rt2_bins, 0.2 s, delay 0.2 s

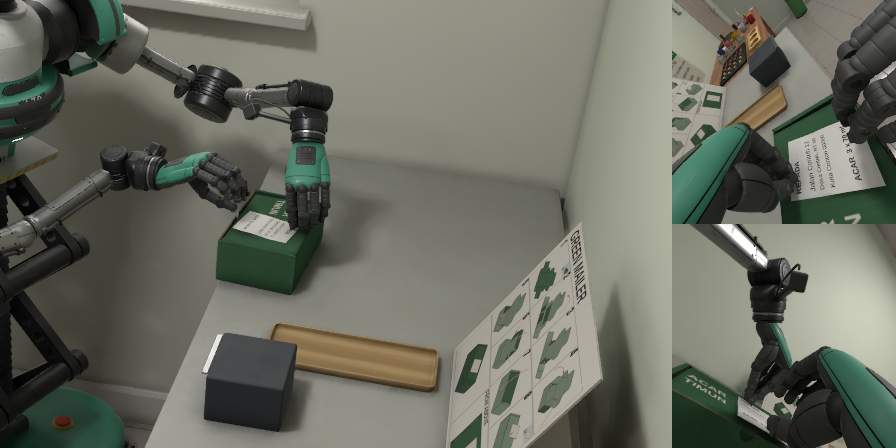R 476 125 115, 83 18 -52, 52 9 85, 20, tips 15 29 125, 21 64 125, 4 64 126, -13 65 122, -28 67 110. L 582 157 92, 7 2 -100, -45 89 -1, 0, tips 13 -45 124, 21 -50 125, 4 -51 126, -13 -51 122, -28 -53 109. Base. Camera 1374 -1396 975, -37 81 -45, 88 47 11

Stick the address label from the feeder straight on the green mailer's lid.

0 130 131 127 125 155 121 184 128 128 128 128 128 128 128 128 128 128 129 128 128 128 128 128 128 128 128 128 128 255 127 129 129 128 127 128 127 127 128 128 128 128 128 128 128 128 128 128
